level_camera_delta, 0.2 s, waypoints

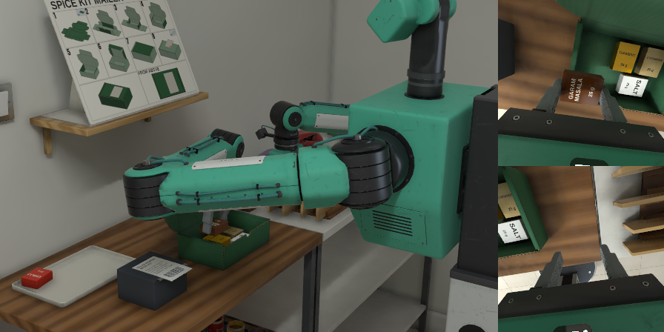R 106 709 1955, 1 100 0, 54 -1 84, 60. L -77 722 1739, -12 99 8, 53 0 85, 58. Base. Camera 1652, 0 31 95, 100 -1 0

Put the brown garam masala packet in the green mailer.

R500500500 L529509531500501500488 B500500500
